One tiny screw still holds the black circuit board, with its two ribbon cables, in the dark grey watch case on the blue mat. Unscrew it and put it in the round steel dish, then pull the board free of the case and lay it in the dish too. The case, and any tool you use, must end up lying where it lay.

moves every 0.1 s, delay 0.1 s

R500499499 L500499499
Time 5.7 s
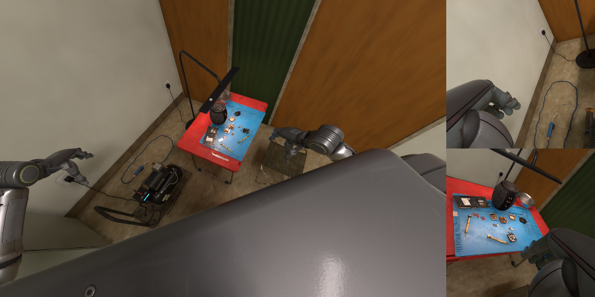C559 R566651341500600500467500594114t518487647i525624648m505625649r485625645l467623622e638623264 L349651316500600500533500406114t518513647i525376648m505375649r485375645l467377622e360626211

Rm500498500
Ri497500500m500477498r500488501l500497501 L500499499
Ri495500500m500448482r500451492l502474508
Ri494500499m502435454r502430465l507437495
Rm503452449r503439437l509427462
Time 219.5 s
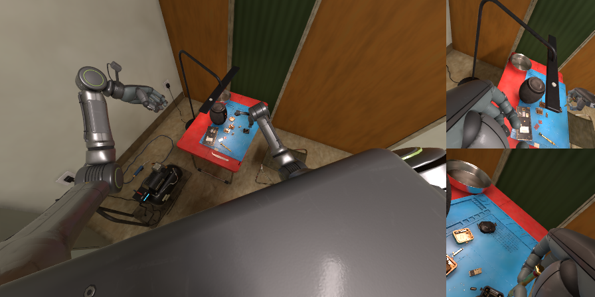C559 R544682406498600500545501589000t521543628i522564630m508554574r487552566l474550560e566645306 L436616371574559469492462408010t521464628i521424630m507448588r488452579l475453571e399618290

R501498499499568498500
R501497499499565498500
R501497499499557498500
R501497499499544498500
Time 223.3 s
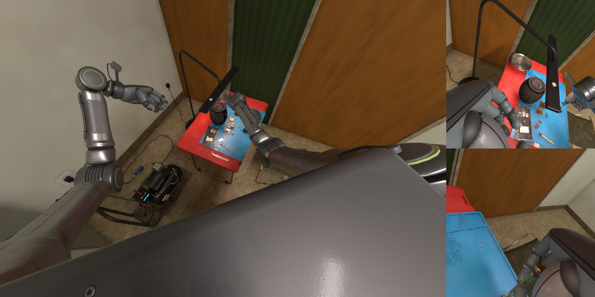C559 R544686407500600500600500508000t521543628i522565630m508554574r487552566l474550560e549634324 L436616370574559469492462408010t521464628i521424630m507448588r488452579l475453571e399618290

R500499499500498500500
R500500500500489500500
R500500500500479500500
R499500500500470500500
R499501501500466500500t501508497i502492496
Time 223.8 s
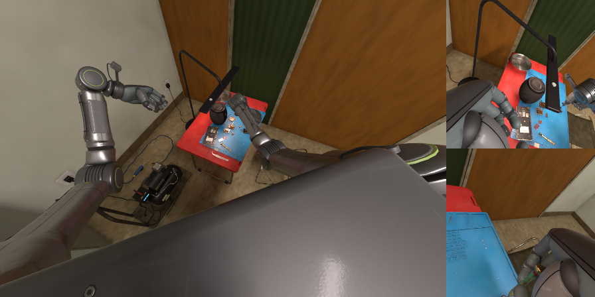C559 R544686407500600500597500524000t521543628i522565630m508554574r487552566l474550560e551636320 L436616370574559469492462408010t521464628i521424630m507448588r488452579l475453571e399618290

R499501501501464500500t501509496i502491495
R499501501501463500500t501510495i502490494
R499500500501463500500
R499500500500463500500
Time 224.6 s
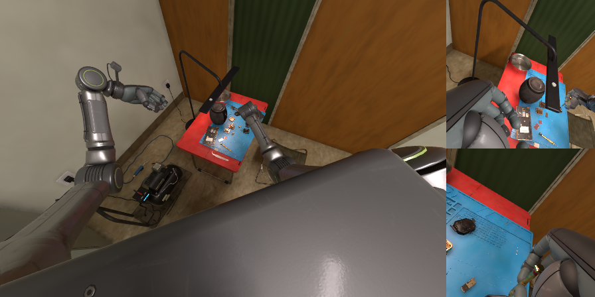C559 R543686408500600500553500585000t521543627i523565630m508554574r487552566l474550560e564645307 L436616371574559469492462408010t521464628i521424630m507448588r488452579l475453571e399618290

R499501499500463501500
R499501499500463501500
R499501499500463501500
R499501499501463501500
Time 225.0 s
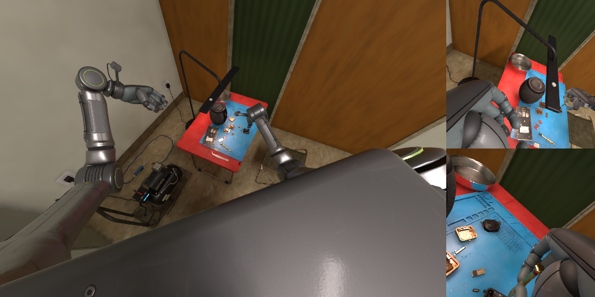C559 R542686408500600499517501599000t521543627i523565630m508554574r487552566l474550560e573645304 L436616371574559469492462408010t521464628i521424630m507448588r488452579l475453571e399618290

R499501499501463501500
R499501499501463501500
R499502499500463501500
R499501499500464501500
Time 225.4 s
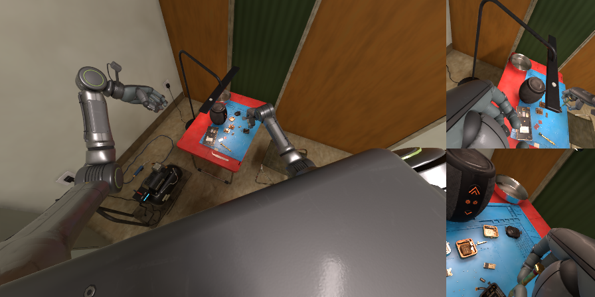C559 R542686408500600500478500597000t521543627i523565629m508554574r487552566l474550560e582643305 L436616371574559469492462408010t521464628i521424630m507448588r488452579l475453571e399618290

R499501498500464500500
R499501498500464501500
R499501498500463501500
R499501498500463501500
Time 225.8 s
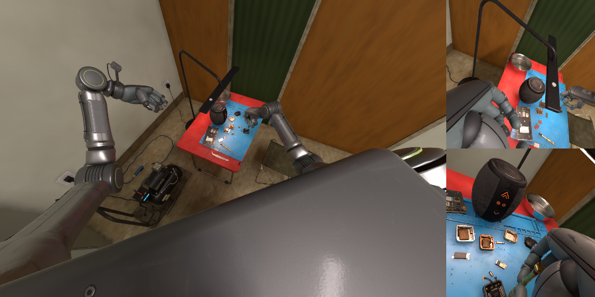C559 R541686408500600500443501582000t521543627i523565629m508554574r487552566l474550560e588639310 L436616371574559469492462408010t521464628i521424630m507448588r488452579l475453571e399618290

R499501498500463501500
R499501498500463501500
R499501498500463501500
R499500498500463501500
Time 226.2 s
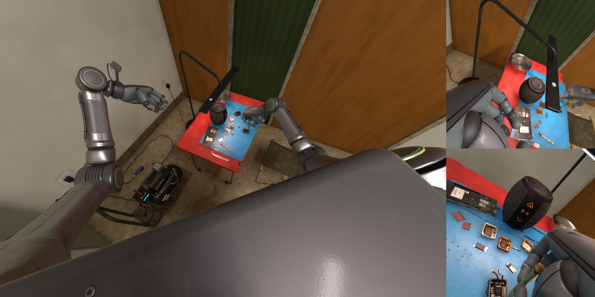C559 R541686407500600500419501558000t521543627i523565629m508554574r487552566l474550560e590635315 L436616371574559469492462408010t521464628i521424630m507448588r488452579l475453571e399618290

R500500498500463501500
R499500498500463500500
R499501497500463500500
R499501497500464500500
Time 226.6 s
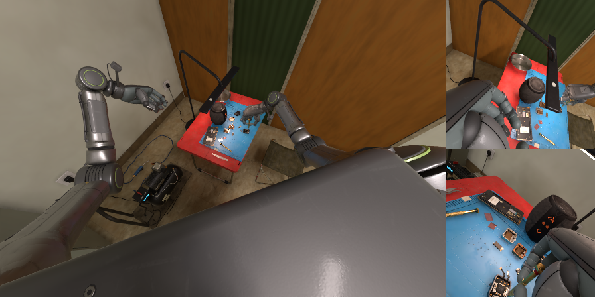C559 R541686407500600500403500523000t521543627i523565629m508554574r487552566l474550560e588630323 L436616371574559469492462408010t521464628i521424630m507448588r488452579l475453571e399618290

R500500497500464501500
R500500497500463501500
R500500497499463500500
R499501497499465500500
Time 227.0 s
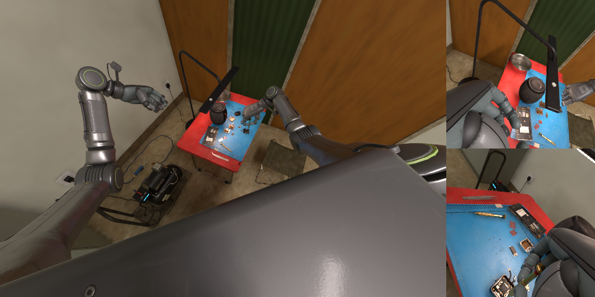C559 R541686406500600500401500485000t521543627i523565629m508554574r487552566l474550560e582624332 L436616371574559469492462408010t521464628i521424630m507448588r488452579l475453571e399618290

R499501497499474500500
hold
hold
R500500498500497500500
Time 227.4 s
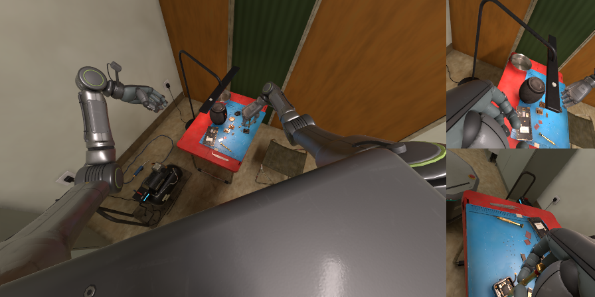C559 R541686406500600500409500459000t521543627i523565629m508554574r487552566l474550560e575617341 L436616371574559469492462408010t521464628i521424630m507448588r488452579l475453571e399618290

hold
hold
hold
hold
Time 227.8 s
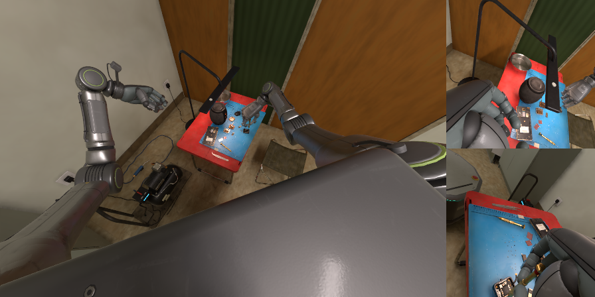C559 R541686406500600500409500458000t521543627i523565629m508554574r487552566l474550560e575617341 L436616370574559469492462408010t521464628i521424630m507448588r488452579l475453571e399618290

hold
hold
hold
R500499499
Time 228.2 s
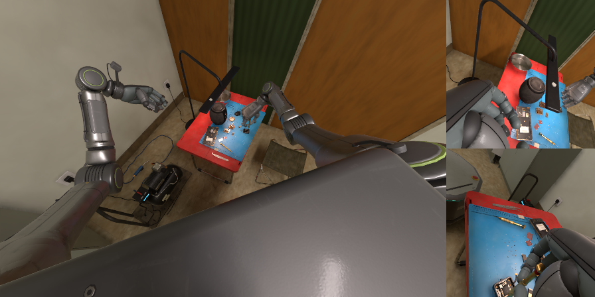C559 R541686406500600500409500458000t521543627i523565629m508554574r487552566l474550560e575617341 L436616370574559469492462408010t521464628i521424630m507448588r488452579l475453571e399618290

R500497499
R500495499
R500493498500502500500
R500489499500508500500t502507497i501493497
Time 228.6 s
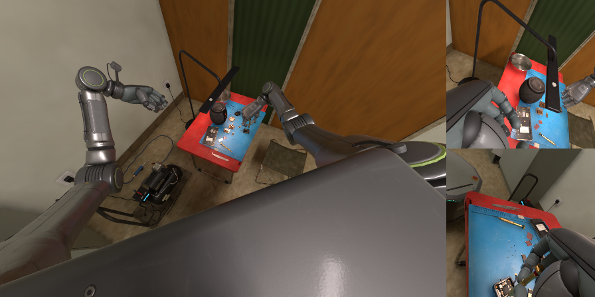C559 R541686406500600500409500458000t521543627i523564629m508554574r487552566l474550560e575617341 L436616370574559469492462408010t521464628i521424630m507448588r488452579l475453571e399618289

R500486499500516500500t502505498i500496498
R501488499500528500500
R501492498500537500500
R501496498500545500500t501506498i501494497
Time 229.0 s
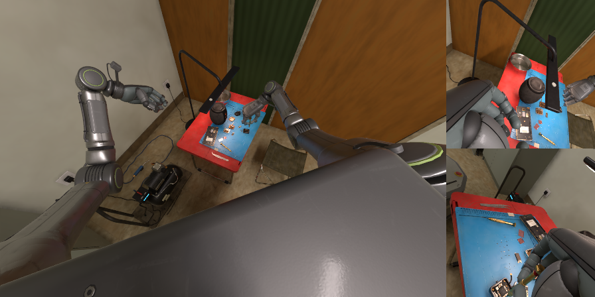C559 R541682406501600499402500480000t522543628i522565630m508554574r487552566l474550560e582622334 L436616370574559469492462408010t521464628i521424630m507448588r488452579l475453571e399618289

R502498499501550500500t501507497
R502498499501553501500t501508497i502492496
R502498499501553501500t501509496
R501498499501553501500t501510495i502490494
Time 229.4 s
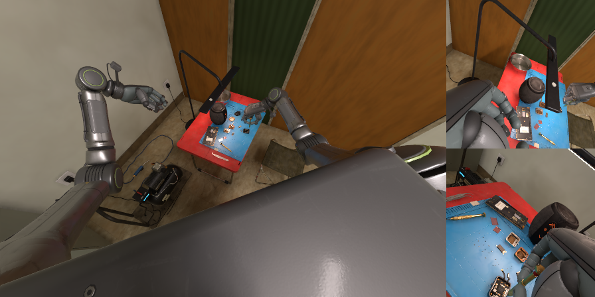C559 R542682406501600499404501527000t522543628i523565630m508554574r487552566l474550560e589628324 L436616370574559469492462408010t521464628i521424630m507448588r488452579l475453571e399618289

R501498499501552501500
R501498499502551500500
R501498499502551500500
R501498500502552500500
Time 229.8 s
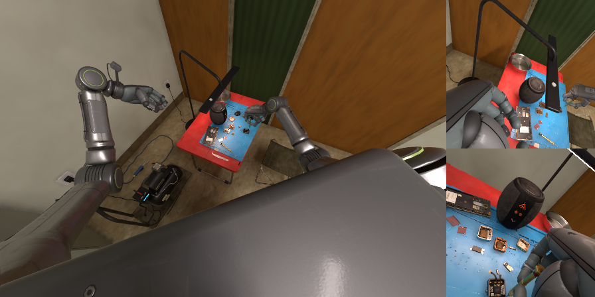C559 R542682405500600499437501578000t521543628i522565630m508554574r487552566l474550560e591637310 L436616371574559469492462408010t521464628i521424630m507448588r488452579l475453571e399618290

R501498500501553500500
R502498500501555499500
R502498500501558499500
R502499500501561499500
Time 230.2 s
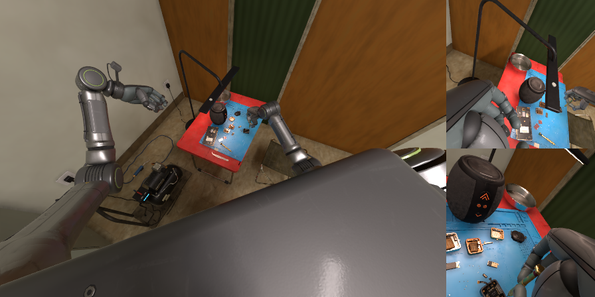C559 R543682406499600499489501599000t521543628i522565630m508554574r487552566l474550560e582643304 L436616371574559469492462408010t521464628i521424630m507448588r488452579l475453571e399618290

R502498500501564499500
R502498500500567498500
R502498500500568498500
R502498499500569498500
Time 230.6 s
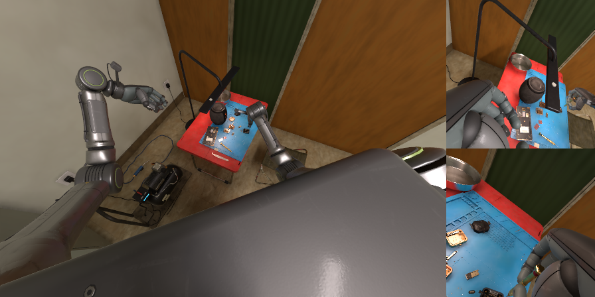C559 R544682406498600500554502584000t521543628i522565630m508554574r487552566l474550560e566645306 L436616371574559469492462408010t521464628i521424630m507448588r488452579l475453571e399618290

R502498499500568498500
R501497499499564497500
R501497499499556497500
R501497499499543498500
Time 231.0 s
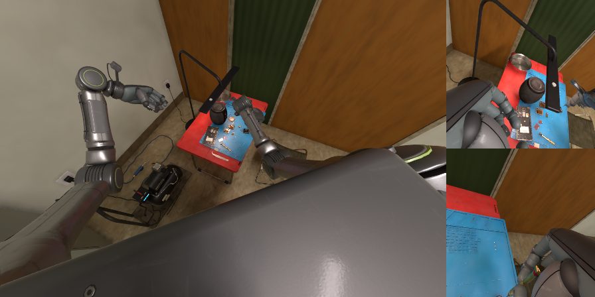C559 R544683406498600501595501531000t521543628i522565630m508554574r487552566l474550560e553638318 L436616371574559469492462408010t521464628i521424630m507448588r488452579l475453571e399618290

R501497499499526498500
hold
hold
Rt501507497i501493497
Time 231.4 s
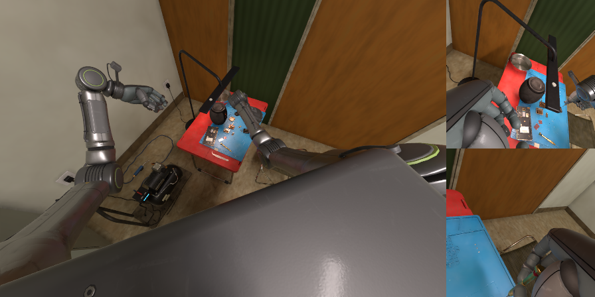C559 R545682406500600500600500509000t521543628i522565630m508554574r487552566l474550560e551634323 L436616370574559469492462408010t521464628i521424630m507448588r488452579l475453571e399618289

Rt501505498i501495498
hold
hold
Rt500505498
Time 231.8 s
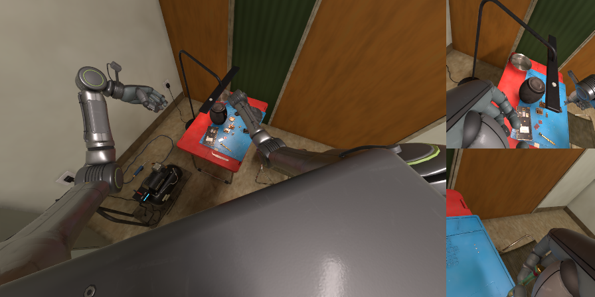C559 R545682406500600500600500508000t522543628i522565630m508554574r487552566l474550560e550634324 L436616370574559469492462408010t521464628i521424630m507448588r488452579l475453571e399618290

hold
hold
hold
hold
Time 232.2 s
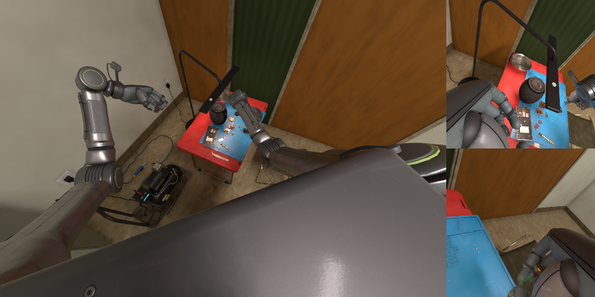C559 R545682406500600500600500508000t521543628i522565630m508554574r487552566l474550560e550634324 L436616370574559469492462408010t521464628i521424630m507448588r488452579l475453571e399618290

hold
hold
hold
hold
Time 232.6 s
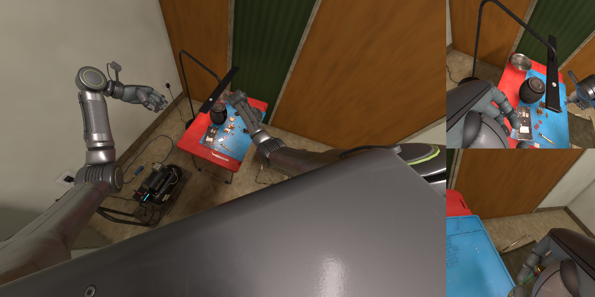C559 R545682406500600500600500508000t521543628i522565630m508554574r487552566l474550560e550634324 L436616370574559469492462408010t521464628i521424630m507448588r488452579l475453571e399618290

hold
hold
hold
hold
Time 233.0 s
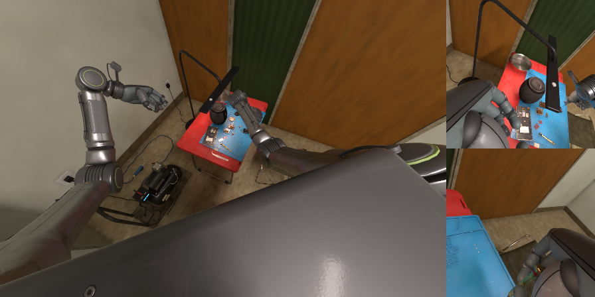C559 R545682406500600500600500508000t521543628i522565630m508554574r487552566l474550560e550634324 L436616370574559469492462408010t521464628i521424630m507448588r488452579l475453571e399618290

hold
hold
hold
hold
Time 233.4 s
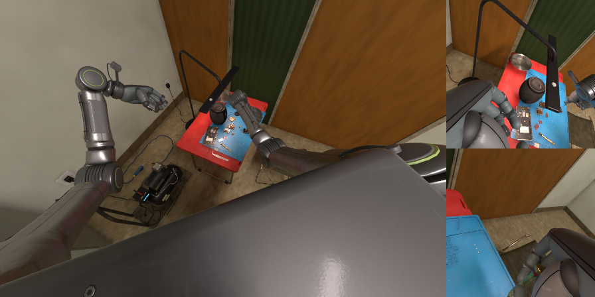C559 R545682406500600500600500508000t521543628i522565630m508554574r487552566l474550560e550634324 L436616370574559469492462408010t521464628i521424630m507448588r488452579l475453571e399618290

hold
hold
hold
hold
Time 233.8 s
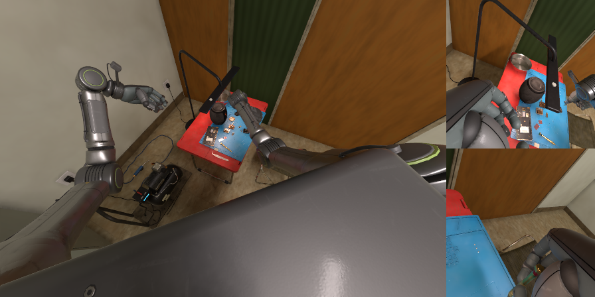C559 R545682406500600500600500508000t521543628i522565630m508554574r487552566l474550560e550634324 L436616370574559469492462408010t521464628i521424630m507448588r488452579l475453571e399618290

hold
hold
hold
hold
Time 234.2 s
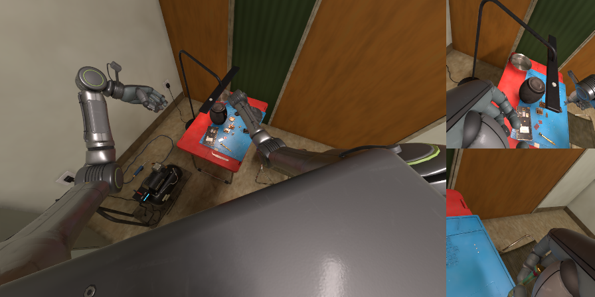C559 R545682406500600500600500508000t521543628i522565630m508554574r487552566l474550560e550634324 L436616370574559469492462408010t521464628i521424630m507448588r488452579l475453571e399618290

hold
hold
hold
hold
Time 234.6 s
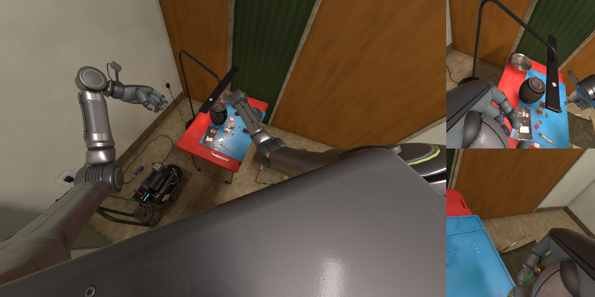C559 R545682406500600500600500508000t521543628i522565630m508554574r487552566l474550560e550634324 L436616370574559469492462408010t521464628i521424630m507448588r488452579l475453571e399618290

hold
hold
hold
hold
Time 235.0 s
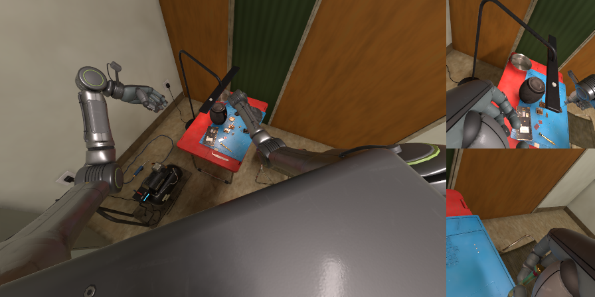C559 R545682406500600500600500508000t521543628i522565630m508554574r487552566l474550560e550634324 L436616370574559469492462408010t521464628i521424630m507448588r488452579l475453571e399618290

hold
hold
hold
hold
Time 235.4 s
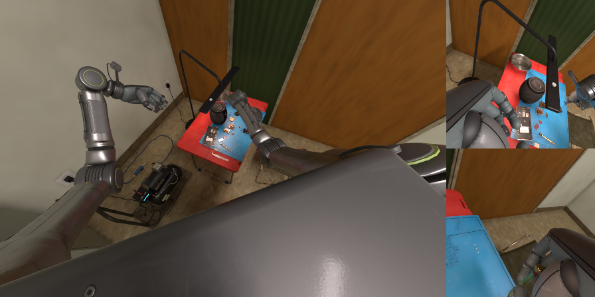C559 R545682406500600500600500508000t521543628i522565630m508554574r487552566l474550560e550634324 L436616370574559469492462408010t521464628i521424630m507448588r488452579l475453571e399618290

hold
hold
hold
hold
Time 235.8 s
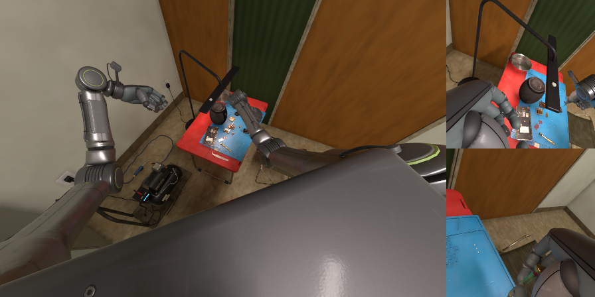C559 R545682406500600500600500508000t521543628i522565630m508554574r487552566l474550560e550634324 L436616370574559469492462408010t521464628i521424630m507448588r488452579l475453571e399618290

hold
hold
hold
hold
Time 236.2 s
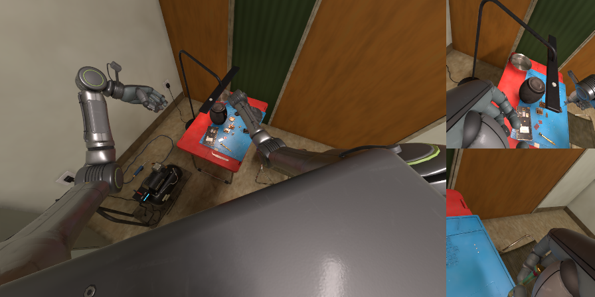C559 R545682406500600500600500508000t521543628i522565630m508554574r487552566l474550560e550634324 L436616370574559469492462408010t521464628i521424630m507448588r488452579l475453571e399618290

hold
hold
hold
hold
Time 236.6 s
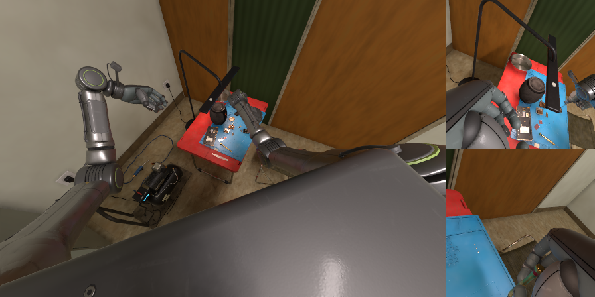C559 R545682406500600500600500508000t521543628i522565630m508554574r487552566l474550560e550634324 L436616370574559469492462408010t521464628i521424630m507448588r488452579l475453571e399618290

hold
hold
hold
hold
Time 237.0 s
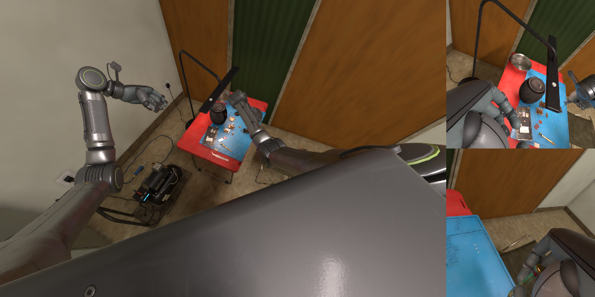C559 R545682406500600500600500508000t521543628i522565630m508554574r487552566l474550560e550634324 L436616370574559469492462408010t521464628i521424630m507448588r488452579l475453571e399618290

hold
hold
hold
hold
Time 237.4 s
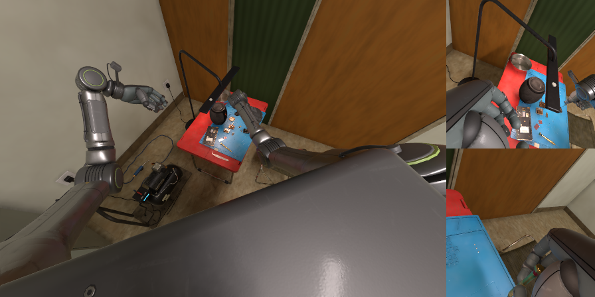C559 R545682406500600500600500508000t521543628i522565630m508554574r487552566l474550560e550634324 L436616370574559469492462408010t521464628i521424630m507448588r488452579l475453571e399618290

hold
hold
hold
hold
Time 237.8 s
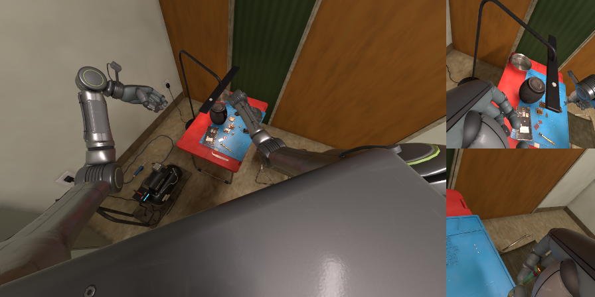C559 R545682406500600500600500508000t521543628i522565630m508554574r487552566l474550560e550634324 L436616370574559469492462408010t521464628i521424630m507448588r488452579l475453571e399618290

hold
hold
hold
hold
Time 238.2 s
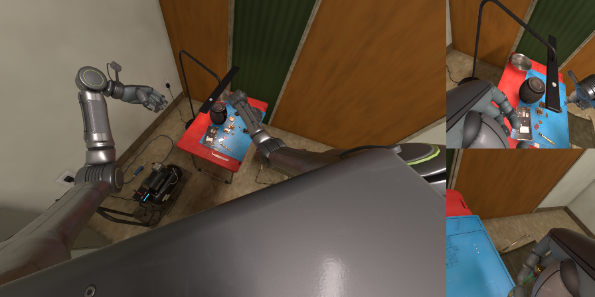C559 R545682406500600500600500508000t521543628i522565630m508554574r487552566l474550560e550634324 L436616370574559469492462408010t521464628i521424630m507448588r488452579l475453571e399618290

hold
hold
hold
hold
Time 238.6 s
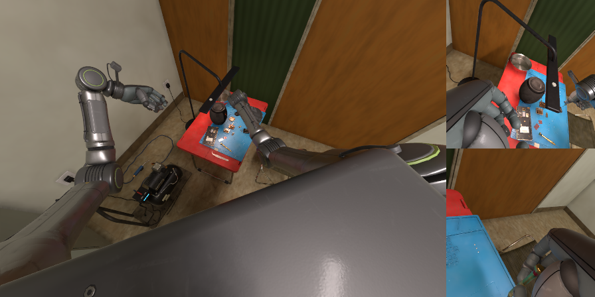C559 R545682406500600500600500508000t521543628i522565630m508554574r487552566l474550560e550634324 L436616370574559469492462408010t521464628i521424630m507448588r488452579l475453571e399618290

hold
hold
hold
hold
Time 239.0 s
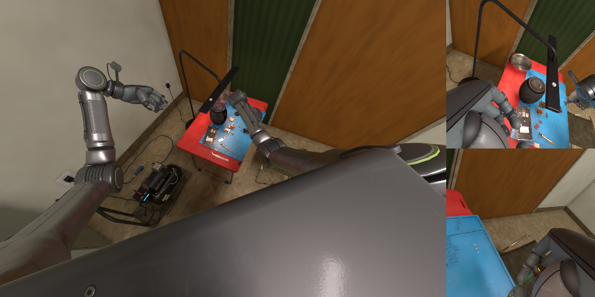C559 R545682406500600500600500508000t521543628i522565630m508554574r487552566l474550560e550634324 L436616370574559469492462408010t521464628i521424630m507448588r488452579l475453571e399618290

hold
hold
R499497501502495499500
R497495503503490499500
